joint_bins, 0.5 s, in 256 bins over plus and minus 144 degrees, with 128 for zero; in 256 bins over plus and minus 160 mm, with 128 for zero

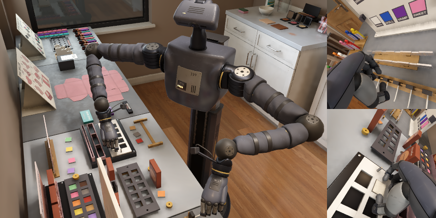R joints 79 77 -116 122 73 -24 -11, 381 -247 38, 0 0 -100, 54 84 0, 20, tips 17 23 106, 17 71 107, 6 45 65, -10 42 58, -22 41 52. L joints 76 70 -84 114 50 -65 63, 538 329 164, 0 0 -100, -99 -17 0, 10, tips 17 -29 106, 17 -65 108, 6 -44 74, -10 -40 66, -22 -39 59. Torso joints 718. Base. Camera 1162 559 1019, -69 -46 -56, -56 83 1

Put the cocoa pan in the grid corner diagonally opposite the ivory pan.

138 119 131 124 146 119 117 55 128 127 128 128 128 128 128 128 134 128 126 132 127 127 132 128 128 128 128 128 128 128 27 128 128 128 128 128 128 128 128 128 128 128 128 128 128 128 128 128 128 128
